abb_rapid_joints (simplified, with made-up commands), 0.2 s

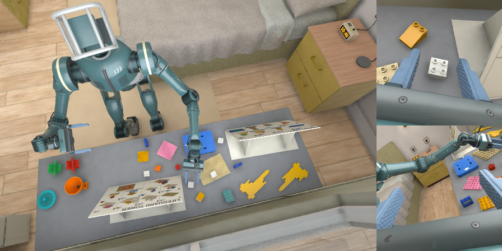R joints 31 30 1 110 -66 85 -23, 415 -139 301, 1 99 -11, 95 -4 -30, 110. L joints 45 37 -34 68 -123 42 -10, 700 314 64, 78 -25 -57, -30 -95 0, 54. Torso joints 295. Base. Camera 827 287 1256, -36 6 -93, 21 98 -2
T_ROB_R: MoveAbsJ [31.0,30.3,0.8,110.5,-65.7,85.0,-22.7], v10, fine, tool0;
T_ROB_R: g_MoveTo 110.0;
T_ROB_L: MoveAbsJ [44.9,37.4,-34.1,68.3,-122.6,41.6,-9.7], v10, fine, tool0;
T_ROB_L: g_MoveTo 54.3;
Set_torso [294.7];
Set_base [0.0,0.0,0.0];

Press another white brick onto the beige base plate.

T_ROB_L: MoveAbsJ [45.0,37.2,-34.3,68.0,-121.7,41.3,-11.1], v30, fine, tool0;
Set_base [-0.1,0.2,0.0];
